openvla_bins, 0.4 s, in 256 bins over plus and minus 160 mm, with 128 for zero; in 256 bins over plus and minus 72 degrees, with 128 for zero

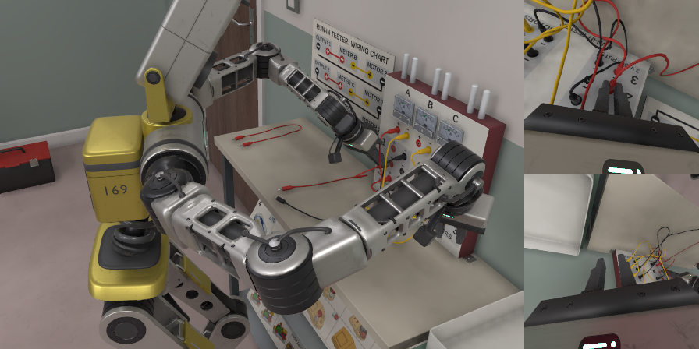R 328 102 906, 25 54 80, -86 -25 44, 23. L 308 -31 1343, 68 58 45, -40 -23 89, 10. Base. Camera 798, -1 -85 -52

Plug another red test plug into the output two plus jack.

128 128 128 128 128 128 54 129 127 128 128 128 128 0 128 128 128
